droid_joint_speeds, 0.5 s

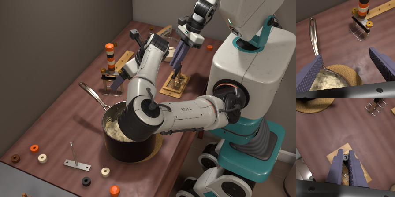R joints 125 44 -107 134 -80 56 31, 356 -52 152, 23 38 -90, 85 -53 0, 12. L joints 141 59 -116 135 -90 71 66, 432 197 213, 56 -10 -83, -17 -99 0, 110. Torso joints 326. Base. Camera -90 881 941, 38 -61 -69, -85 -53 0

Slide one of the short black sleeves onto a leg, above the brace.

[-0.14, -0.02, -0.12, 0.06, -0.30, -0.10, 0.13, 1.00, 0.00, 0.00, 0.00, 0.00, 0.00, 0.00, 0.00, 0.14, 0.000, 0.000, 0.000, 0.000]
